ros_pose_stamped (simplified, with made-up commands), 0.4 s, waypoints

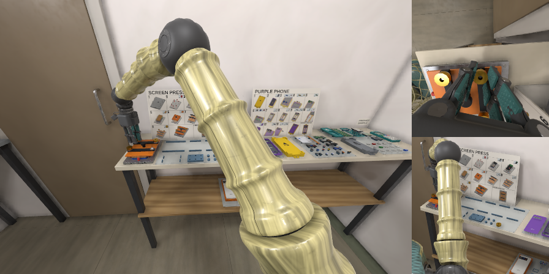R 892 -103 64, -1 0 -100, 61 -79 -1, 23. Base. Head -35 28. Camera 126 -52 432, 72 -50 -48, -57 -82 0
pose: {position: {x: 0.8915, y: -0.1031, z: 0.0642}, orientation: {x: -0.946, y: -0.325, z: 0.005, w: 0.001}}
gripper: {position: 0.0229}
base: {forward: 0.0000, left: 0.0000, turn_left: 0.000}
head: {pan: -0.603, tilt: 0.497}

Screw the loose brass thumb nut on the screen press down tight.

pose: {position: {x: 0.8913, y: -0.1030, z: 0.0660}, orientation: {x: -0.912, y: -0.410, z: 0.005, w: 0.001}}
gripper: {position: 0.0379}
base: {forward: 0.0000, left: 0.0001, turn_left: 0.000}
